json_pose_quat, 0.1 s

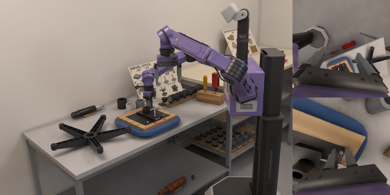R 602 -219 775, 0 0 -100, -22 -98 0, 26. L 440 344 1134, 0 0 -100, 98 17 0, 94. Base. Camera 353 1843 1600, 12 -93 -34, -99 -11 -6
{"right": {"position": [0.602, -0.219, 0.775], "rotation": [0.000, 0.994, -0.111, -0.002], "gripper": 0.026}, "left": {"position": [0.440, 0.344, 1.134], "rotation": [0.001, 0.643, 0.766, 0.001], "gripper": 0.094}, "base": [0.000, 0.000, 0.000]}

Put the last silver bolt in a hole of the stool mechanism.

{"right": {"position": [0.602, -0.219, 0.781], "rotation": [0.000, 0.994, -0.111, -0.001]}}
